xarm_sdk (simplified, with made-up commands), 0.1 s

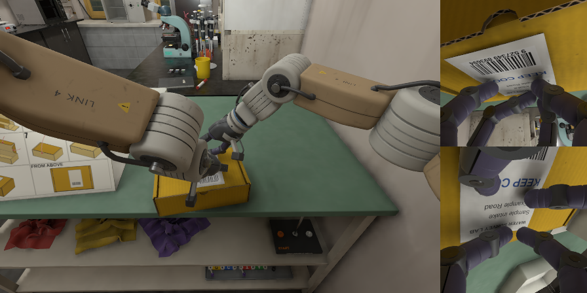R 556 23 94, 21 58 -78, -32 80 51, 3, tips 0 -9 145, 0 10 146. L 507 9 89, 67 -14 -73, 20 98 0, 32, tips 0 26 146, 0 -23 146. Base. Head -3 38. Camera 120 -5 463, 78 -4 -62, -5 -100 0
right.set_servo_cartesian([555.6, 22.9, 94.0, 147.0, 21.0, -171.0])
right.set_gripper_position(19)
right.move_thumb(0.0, -9.1, 145.3)
right.move_index(0.0, 10.4, 146.5)
left.set_servo_cartesian([507.4, 8.9, 89.5, 179.7, 42.9, 168.1])
left.set_gripper_position(214)
left.move_thumb(0.0, 25.5, 146.2)
left.move_index(0.0, -22.9, 146.0)
base.move(0.0, 0.0, 0.0)
head.move(-3.0, 38.1)

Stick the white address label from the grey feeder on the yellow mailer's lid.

right.set_servo_cartesian([555.3, 21.5, 87.7, 147.5, 20.6, -170.9])
right.set_gripper_position(118)
right.move_thumb(0.0, -23.8, 150.1)
right.move_index(0.0, 11.2, 146.8)
left.set_servo_cartesian([490.2, 6.6, 82.1, 179.8, 42.0, 168.0])
left.set_gripper_position(230)
left.move_thumb(0.0, 25.3, 146.3)
left.move_index(0.0, -26.0, 147.0)
head.move(-2.8, 38.0)
